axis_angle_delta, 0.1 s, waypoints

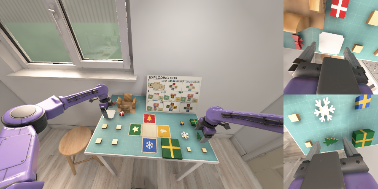R 468 -347 34, 0 0 -100, 100 1 0, 76. L 605 304 47, 0 0 -100, -100 -1 0, 94. Base. Camera 135 7 625, 77 6 -64, 7 -100 0

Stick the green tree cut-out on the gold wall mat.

right position: 0.2 -0.1 -0.8; rotation: 0.60 -0.63 -0.49 0.5
left position: 0.0 0.0 0.0; gripper: 9.4
base: 0.0 0.0 0.0
